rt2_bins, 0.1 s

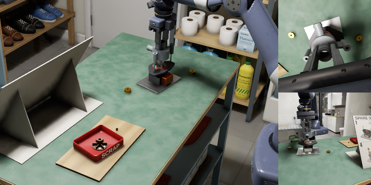R 606 -279 166, 0 0 -100, -34 -94 0, 31. Camera 159 1270 969, 27 -80 -54, -94 -34 3

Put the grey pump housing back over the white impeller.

0 128 128 121 128 128 128 255
